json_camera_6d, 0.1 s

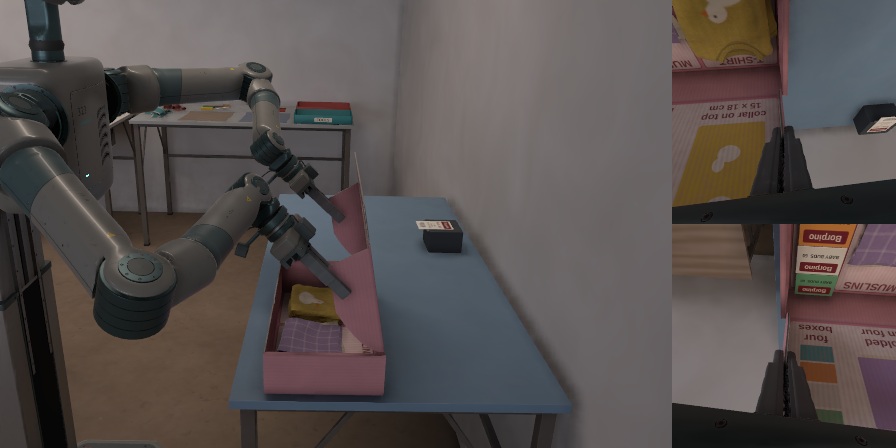R 14 128 1161, 69 70 21, 8 -36 93, 3. L 8 -20 1568, 69 66 31, -11 -33 94, 3. Base. Camera 752, 3 -94 -34
{"right": {"position": [0.014, 0.128, 1.161], "rotation": [-0.721, 0.623, 0.304, 0.082, -0.359, 0.930], "gripper": 0.003}, "left": {"position": [0.008, -0.020, 1.568], "rotation": [-0.717, 0.680, 0.150, -0.113, -0.326, 0.938], "gripper": 0.003}, "base": [0.000, 0.000, 0.000]}

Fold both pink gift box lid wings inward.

{"right": {"position": [-0.002, 0.139, 1.165], "rotation": [-0.639, 0.692, 0.334, 0.089, -0.365, 0.927], "gripper": 0.004}, "left": {"position": [-0.008, -0.009, 1.573], "rotation": [-0.634, 0.752, 0.179, -0.119, -0.324, 0.939], "gripper": 0.004}, "base": [0.000, 0.000, 0.000]}
